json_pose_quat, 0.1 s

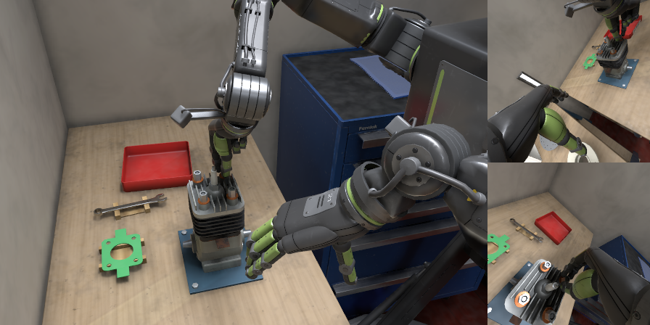R 440 -224 204, 0 3 -100, -8 -100 -3, 8, tips 15 34 125, 24 56 126, 6 59 125, -10 40 66, -21 39 59. L 453 112 276, 0 0 -100, -78 62 0, 96, tips 15 12 123, 21 -106 124, 4 -106 125, -13 -107 122, -28 -104 102. Base. Camera 667 438 706, -31 -76 -57, -93 38 0
{"right": {"position": [0.440, -0.224, 0.204], "rotation": [0.016, -0.999, 0.038, 0.001], "gripper": 0.008, "thumb": [0.015, 0.034, 0.125], "index": [0.024, 0.056, 0.126], "middle": [0.006, 0.059, 0.125], "ring": [-0.010, 0.040, 0.066], "little": [-0.021, 0.039, 0.059]}, "left": {"position": [0.453, 0.112, 0.276], "rotation": [0.001, 0.433, -0.901, -0.001], "gripper": 0.096, "thumb": [0.015, 0.012, 0.123], "index": [0.021, -0.106, 0.124], "middle": [0.004, -0.106, 0.125], "ring": [-0.013, -0.107, 0.122], "little": [-0.028, -0.104, 0.102]}, "base": [0.000, 0.000, 0.000]}

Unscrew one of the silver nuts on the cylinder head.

{"right": {"position": [0.440, -0.223, 0.204], "rotation": [-0.005, -0.985, -0.171, -0.002], "thumb": [0.015, 0.033, 0.125], "index": [0.024, 0.058, 0.126], "middle": [0.006, 0.054, 0.125], "ring": [-0.010, 0.040, 0.067]}, "left": {"position": [0.453, 0.113, 0.276]}}
